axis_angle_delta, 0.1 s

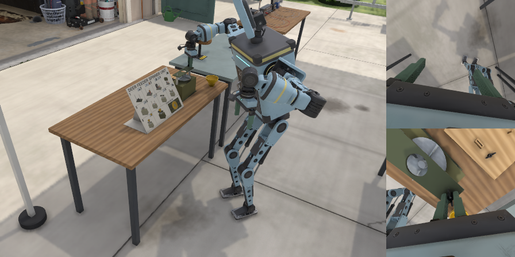R 257 -560 209, 0 0 -100, 13 -99 0, 14. L 379 477 381, 0 0 -100, 0 -100 0, 110. Base. Camera 1042 1535 1134, -31 -77 -55, -94 34 5

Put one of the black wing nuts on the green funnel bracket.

right position: 0.0 -0.1 -0.4; rotation: 0.00 0.00 -1.00 27.5; gripper: 0.0
left position: 0.1 -0.1 0.0; rotation: 0.69 0.73 0.04 0.1
base: 0.0 0.0 0.0
